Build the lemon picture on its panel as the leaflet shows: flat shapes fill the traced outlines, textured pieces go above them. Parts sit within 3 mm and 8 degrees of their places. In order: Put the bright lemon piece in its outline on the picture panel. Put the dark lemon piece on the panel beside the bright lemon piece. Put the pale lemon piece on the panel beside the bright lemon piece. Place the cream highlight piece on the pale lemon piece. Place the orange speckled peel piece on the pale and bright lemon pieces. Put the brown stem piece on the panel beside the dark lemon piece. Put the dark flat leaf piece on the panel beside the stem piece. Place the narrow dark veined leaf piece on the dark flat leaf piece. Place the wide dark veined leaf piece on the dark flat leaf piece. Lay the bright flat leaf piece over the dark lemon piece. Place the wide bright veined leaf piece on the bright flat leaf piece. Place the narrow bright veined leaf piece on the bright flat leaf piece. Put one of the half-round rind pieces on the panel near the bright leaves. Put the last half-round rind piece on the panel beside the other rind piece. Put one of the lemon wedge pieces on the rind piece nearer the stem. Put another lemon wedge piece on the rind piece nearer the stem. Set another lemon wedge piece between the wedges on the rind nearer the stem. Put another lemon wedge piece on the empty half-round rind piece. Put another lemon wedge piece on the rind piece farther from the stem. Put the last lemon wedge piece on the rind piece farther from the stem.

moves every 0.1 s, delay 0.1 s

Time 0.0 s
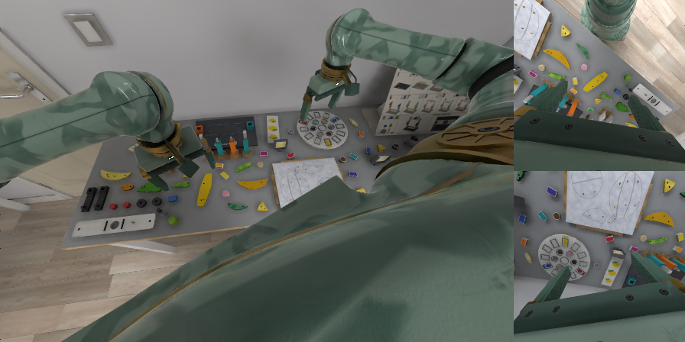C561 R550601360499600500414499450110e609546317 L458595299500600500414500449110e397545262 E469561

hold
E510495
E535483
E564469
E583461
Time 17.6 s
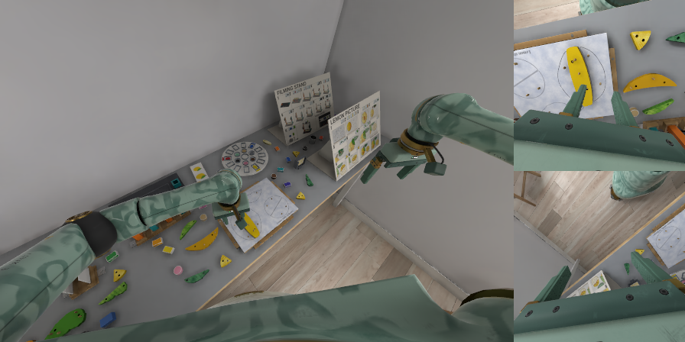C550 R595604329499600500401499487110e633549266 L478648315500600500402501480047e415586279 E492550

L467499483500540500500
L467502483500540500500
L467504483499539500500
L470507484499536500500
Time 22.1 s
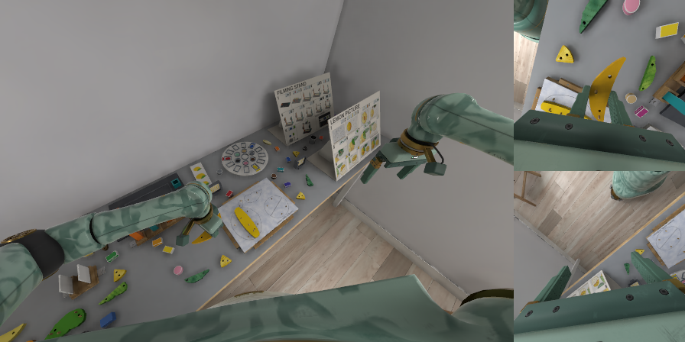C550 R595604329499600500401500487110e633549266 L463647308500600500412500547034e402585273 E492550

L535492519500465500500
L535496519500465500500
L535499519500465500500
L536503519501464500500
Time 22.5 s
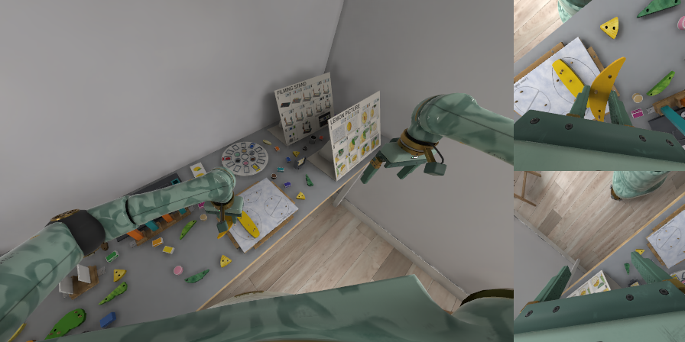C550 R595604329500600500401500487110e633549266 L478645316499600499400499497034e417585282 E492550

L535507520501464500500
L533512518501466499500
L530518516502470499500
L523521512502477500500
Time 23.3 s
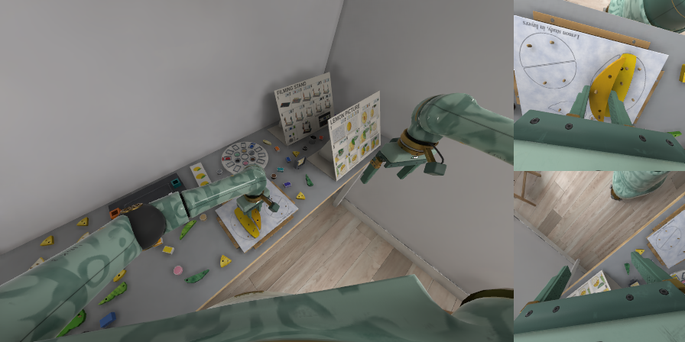C550 R595604329499600500401499487110e633549266 L497656327500600500422500438034e440587284 E492550

L500504500
hold
L499501499
L499500499
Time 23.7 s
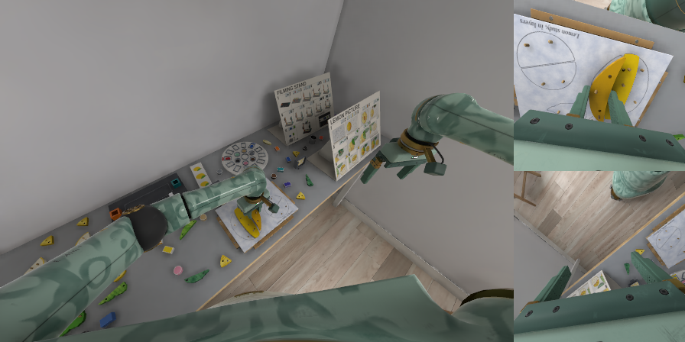C550 R595604329499600500401499487110e633549266 L497658327500600500421500438034e441588284 E492550

hold
hold
L501502499
L502504498
L502505498500499500500
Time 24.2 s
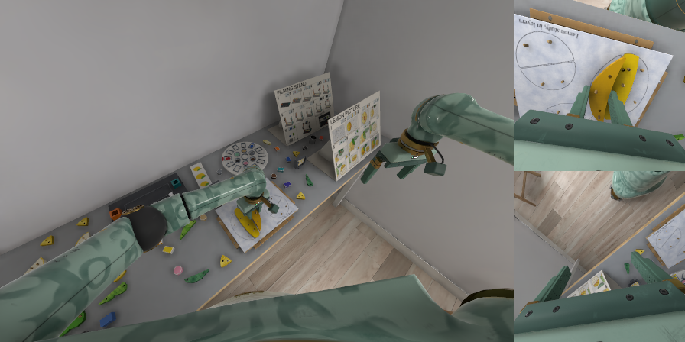C550 R595604329499600500401499487110e633549266 L497659326500600500421500438034e441588283 E492550

L501504498
L500503499
L499503500
L498502500
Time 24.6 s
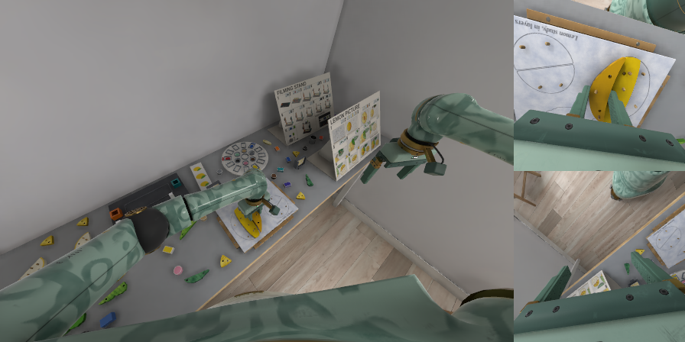C550 R595604329499600500401499487110e633549266 L497660326500600500422500437034e442589283 E492550

L499501500
L499501500
hold
hold
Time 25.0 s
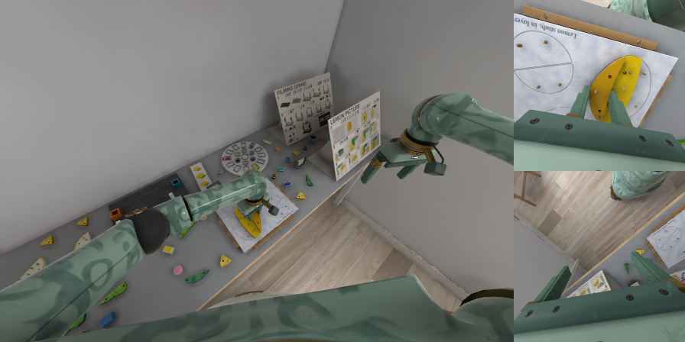C550 R595604329499600500401499487110e633549266 L497661326500600500422500437034e442589283 E492550

hold
hold
L499500500500500500510
L499500500500500500508
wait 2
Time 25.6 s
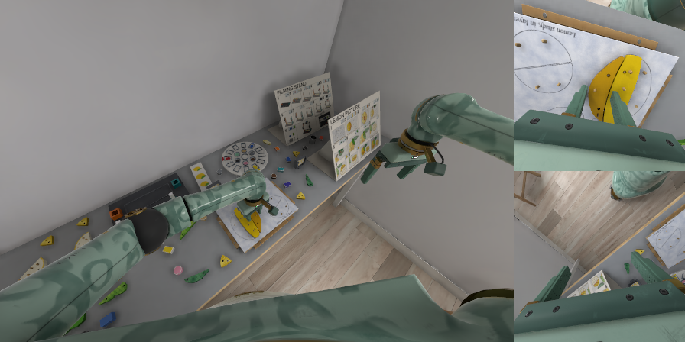C550 R595604329499600500401499487110e633549266 L496661326500600500422500437042e442589283 E492550

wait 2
L500496500
L500490500
L499486498500499500500
L497485494500497501500
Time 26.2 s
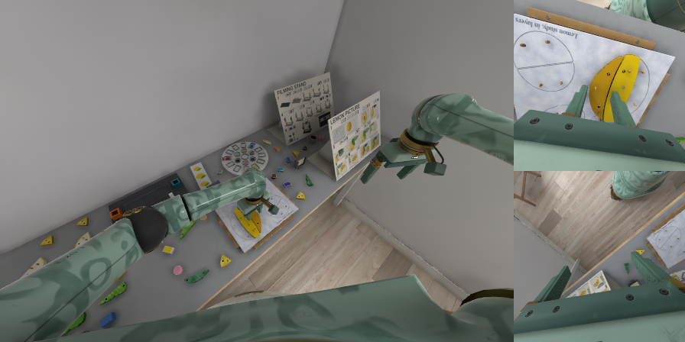C550 R595604329499600500401499487110e633549266 L496658326500600500422500437042e440588283 E492550

L494482486500494501500
L490477477500490500500
L487477472499487500500
L486483471499487500500
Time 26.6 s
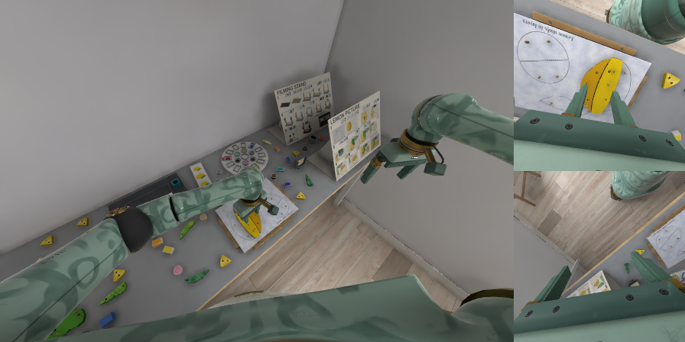C550 R595604329499600500401499487110e633549266 L493649318500600501431501427042e430588283 E492550

L489489476499489500500
L492494482499492500500
L495497489499495501500
hold
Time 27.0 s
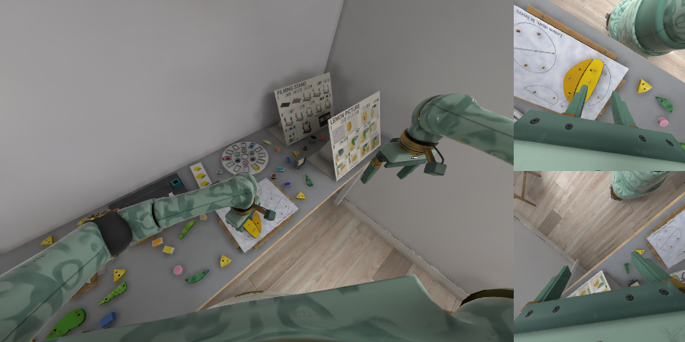C550 R595604329499600500401499487110e633549266 L489646310500600500441500419042e424588281 E492550

L500500499500499500500
hold
hold
B500502502
B500506510
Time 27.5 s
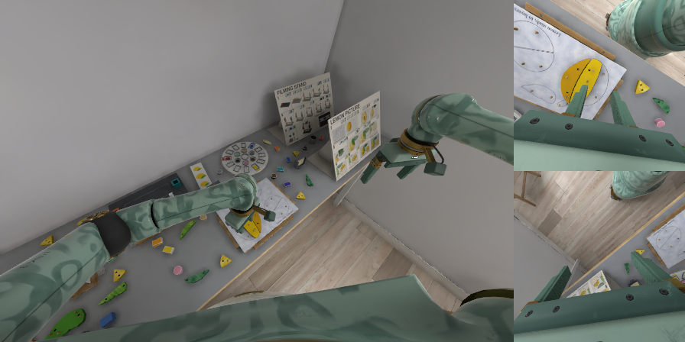C550 R595604329499600500401499487110e633549266 L489646310500600500441500419042e424589281 E492550

B501512521
B501520533
B500526543
B500532553
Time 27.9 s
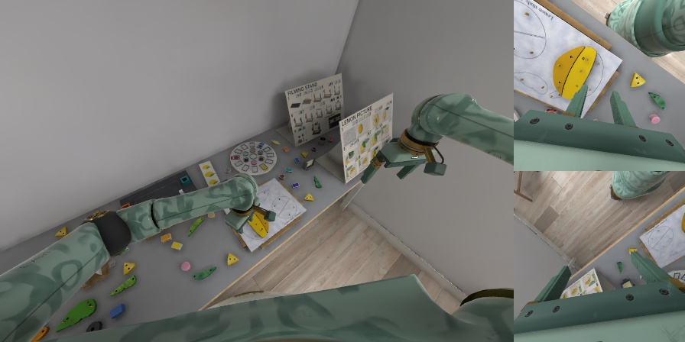C550 R595604329499600500401499487110e630549268 L489646310500600500441500419042e421588279 E492550

B500537562
B500541568
B500544574
B500547578
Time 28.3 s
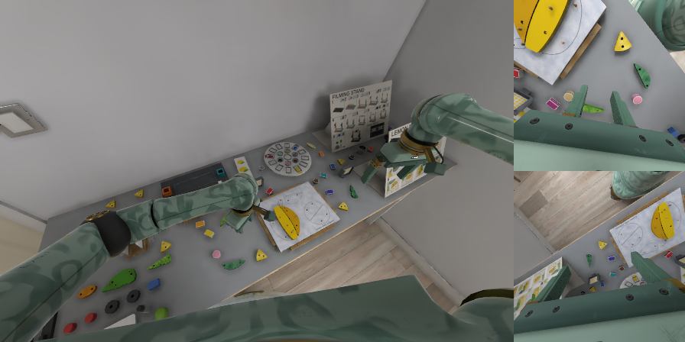C550 R595604329499600500401499487110e629549270 L489646310500600500441500419042e419588278 E492550

B499548580
B499548581
B499547579
B500545575
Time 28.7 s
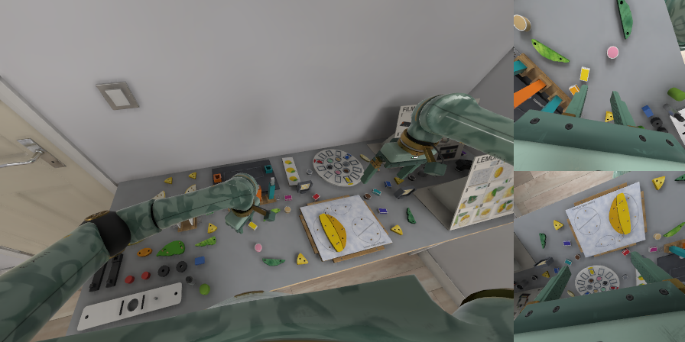C550 R595604329499600500401499487110e630549270 L489646310500600500441500419042e420588278 E492550

B500542570
B500538564
B500534557
B500528547
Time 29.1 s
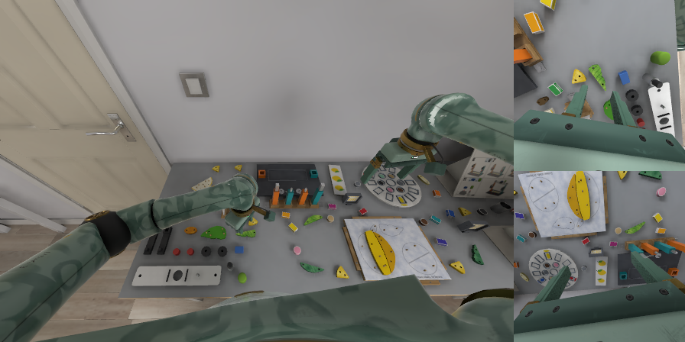C550 R596604328500600500401500487110e633549266 L490646310500600500441500419042e424588281 E492550

B501522536
B501516526
B500508514
hold
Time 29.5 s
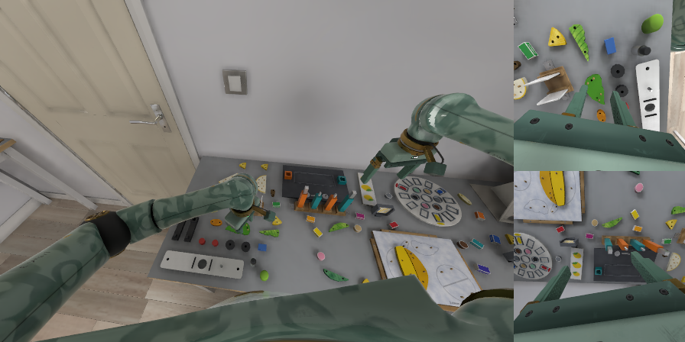C550 R596604328500600500401500487110e633549266 L490646310500600500441500419042e424589280 E492550

hold
hold
hold
hold
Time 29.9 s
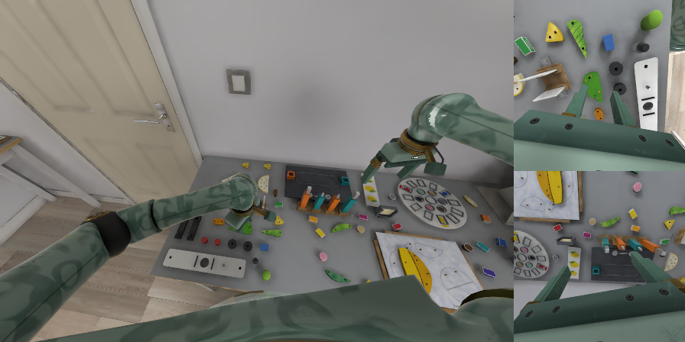C550 R595604329499600500401499487110e633549266 L489646310500600500441500419042e424589281 E492550

hold
hold
L493500507500499500510
L484500514500497500500
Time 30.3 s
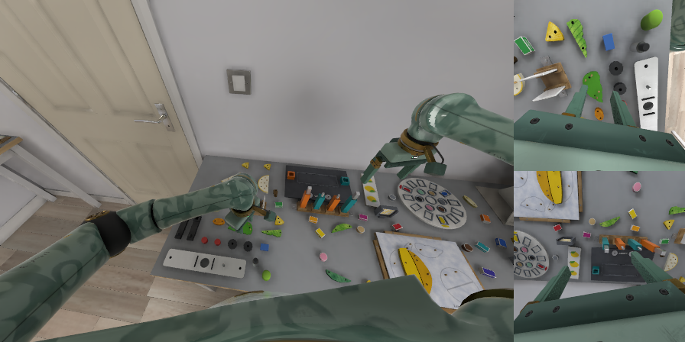C550 R595604329499600500401499487110e633549266 L489646310500600500441500419042e424588281 E492550

L470499522500495500500
L459500528500493500500
L453500531500492500500
L453501530500492500500
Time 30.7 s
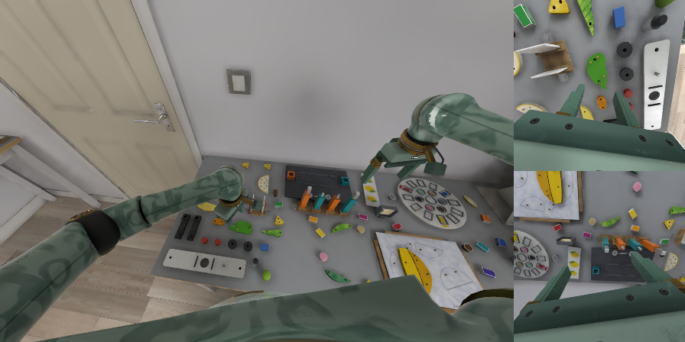C550 R595604329499600500401499487110e633549266 L475646320500600500449500414052e415585280 E492550

L453502530500492500500
L454504530500492500500
L458507527500493500500
L465509523501494500500
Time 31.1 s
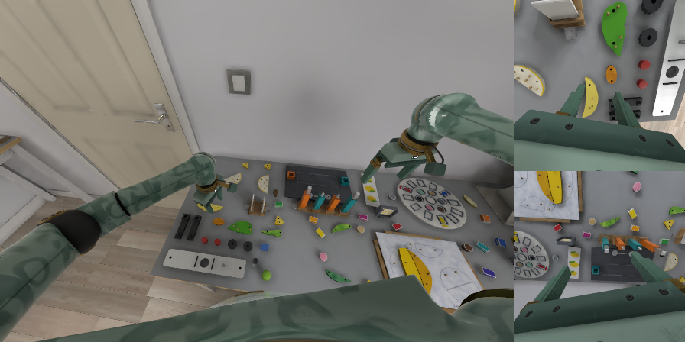C550 R595604329499600500401499487110e633549266 L458647331500600499458500409052e410583279 E492550

L475510516501496501500
L484509510
L493508505
L498506501
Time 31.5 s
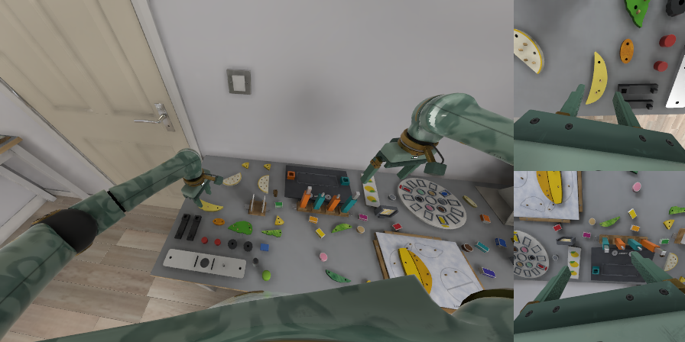C550 R595604329499600500401499487110e633549266 L446651339500600500463500407052e409583279 E492550

L501505499
L501503499
L500501500
hold
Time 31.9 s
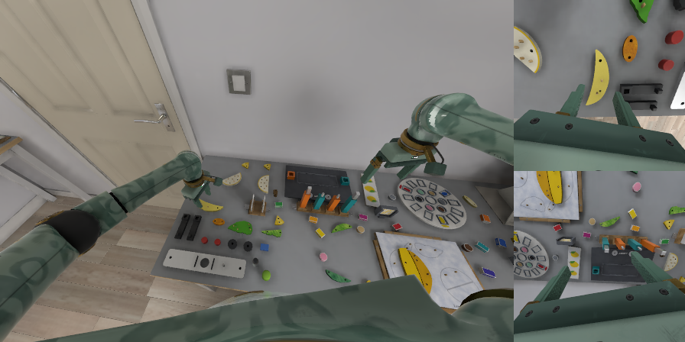C550 R595604329499600500401499487110e633549266 L446653339500600500463500407052e410584279 E492550

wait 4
L500499499
hold
hold
hold
L499507499500499500500
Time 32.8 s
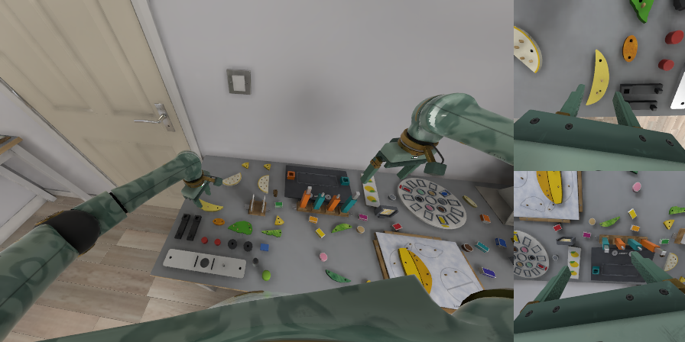C550 R595604329499600500401499487110e633549266 L446653339500600500463500407052e410584279 E492550

L499514498
L500519497500499499500
L499520498
L499519499
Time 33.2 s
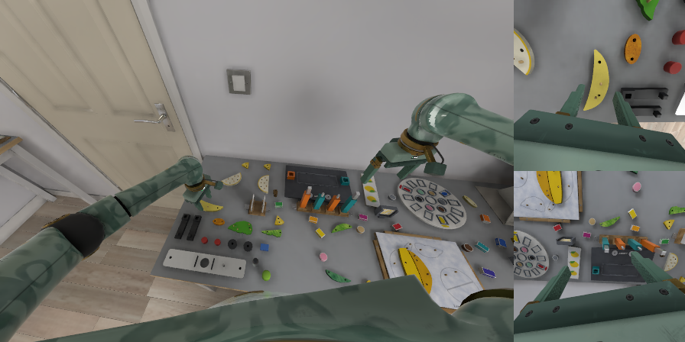C550 R595604329499600500401499487110e633549266 L446660339500600500464500407052e412586278 E492550

L500515499
L501510500
L500505500
L499502500
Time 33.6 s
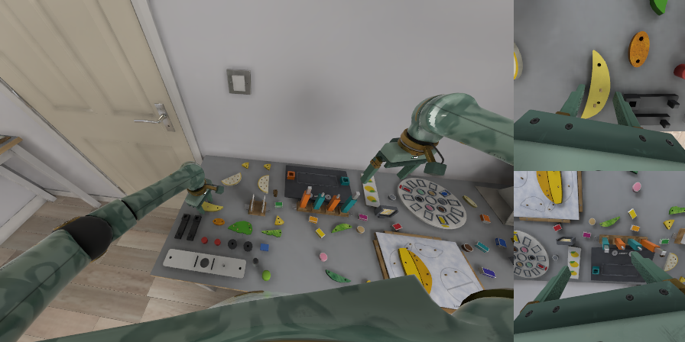C550 R595604329499600500401499487110e633549266 L446665339500600500464500407052e414588278 E492550

hold
L500500499
hold
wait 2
L500499500500500500469
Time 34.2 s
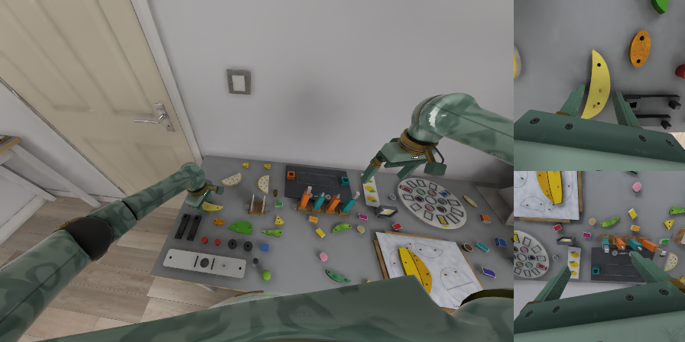C550 R595604329499600500401499487110e633549266 L445666338500600500464500407052e414588278 E492550

hold
hold
hold
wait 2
L500497500
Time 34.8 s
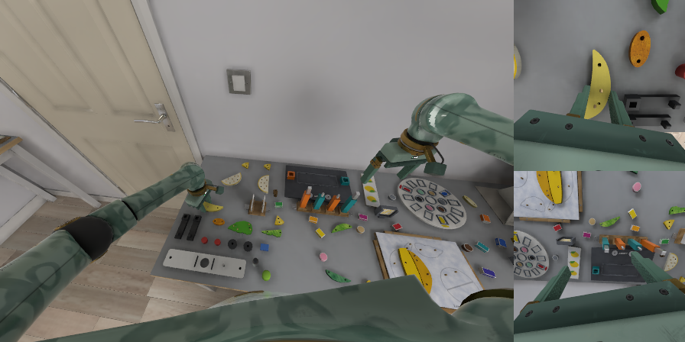C550 R595604329499600500401499487110e633549266 L445666339500600500464500407034e414588278 E492550

L500491499
L501485498
L503482496
L507477491
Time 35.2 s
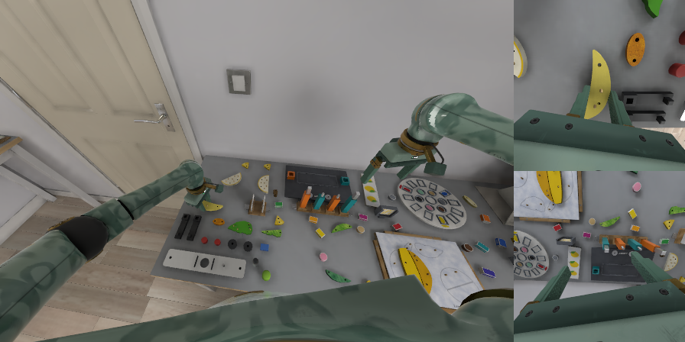C550 R595604329499600500401499487110e633549266 L446660338500600500464501407034e411587277 E492550

L511469484
L515467479
L517472477
L515481479
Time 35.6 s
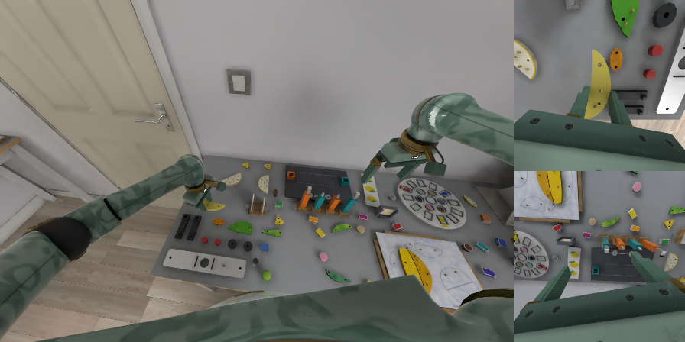C550 R595604329499600500401499487110e633549267 L452648330500600501464501407034e405584276 E492550

L511488485
L507494491
L503497496
hold
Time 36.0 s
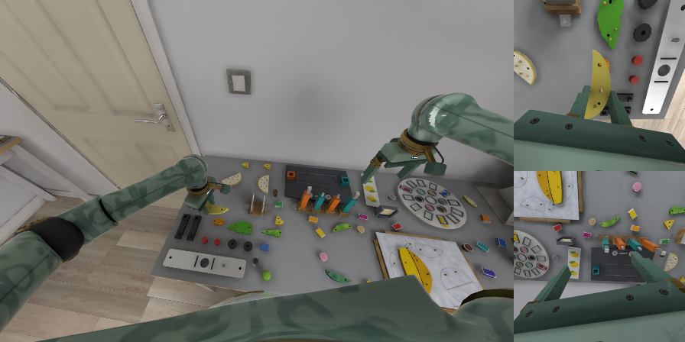C550 R595604329499600500401499487110e633549266 L455645326500600500464500407034e404583276 E492550

hold
hold
hold
B499497501
B497494502
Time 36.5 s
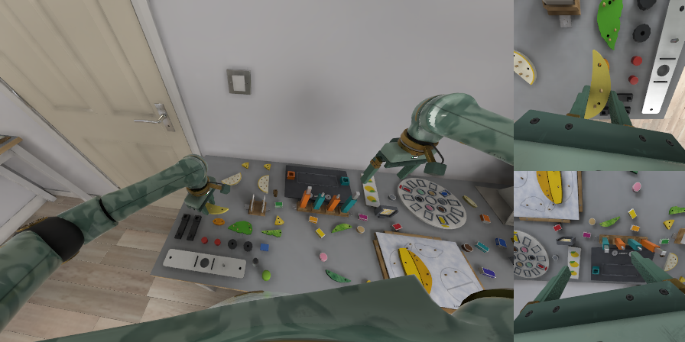C550 R595604329499600500401499487110e633549266 L455644326500600500464500407034e404583276 E492550

B496491503
B495487504
B493484504
B492481505
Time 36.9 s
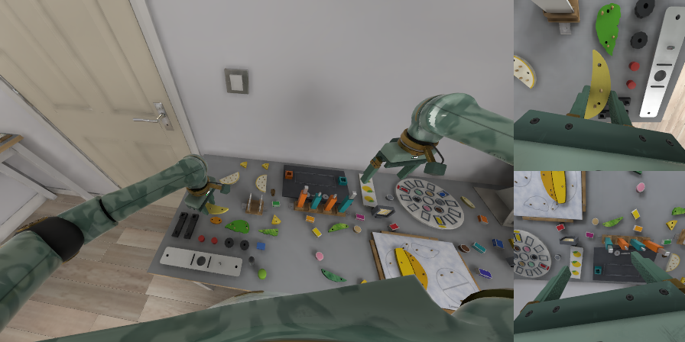C550 R596604328500600500401500487110e633549266 L455645326500600500464500407034e404583275 E492550

B491478506
B490475507
B488473508
B487470509
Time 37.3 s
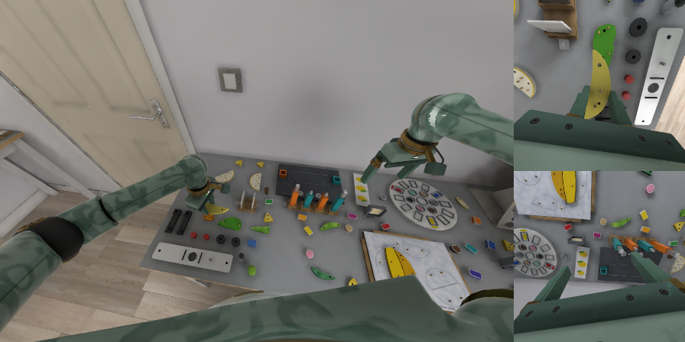C550 R595604328499600500401500487110e633549266 L455645326500600500464500407034e404583275 E492550

B487467509
B486465509
B485463510
B484461511
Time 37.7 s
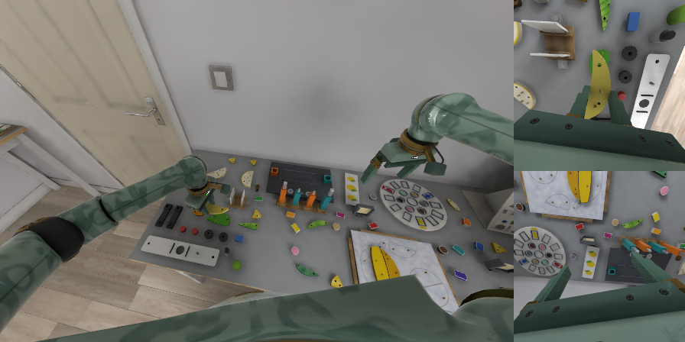C550 R595604329499600500401499487110e631549266 L455645326500600500464500407034e402583276 E492550

B483460512
B482458512
B482457512
B482456512
